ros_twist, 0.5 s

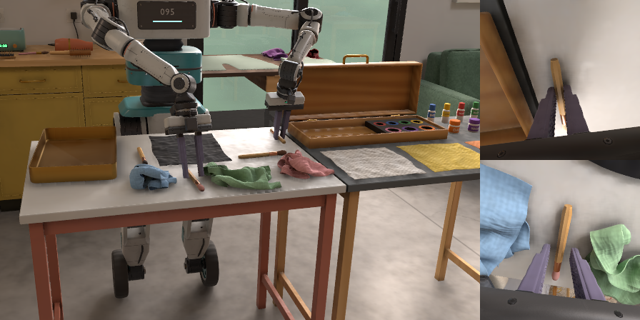R 650 -8 24, 37 4 -93, -10 99 0, 34. L 326 372 15, -26 1 -96, -1 -100 0, 14. Base. Camera 2111 -300 618, -90 27 -35, 27 96 3

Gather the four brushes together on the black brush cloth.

right_twist: {linear: {x: -0.001, y: 0.000, z: -0.011}, angular: {x: 0.00, y: 0.00, z: 0.00}}
right_gripper: {position: 0.030}
left_twist: {linear: {x: 0.000, y: 0.000, z: 0.000}, angular: {x: 0.00, y: 0.00, z: 0.00}}
left_gripper: {position: 0.010}
cmd_vel: {linear: {x: 0.000, y: 0.000}, angular: {z: 0.000}}
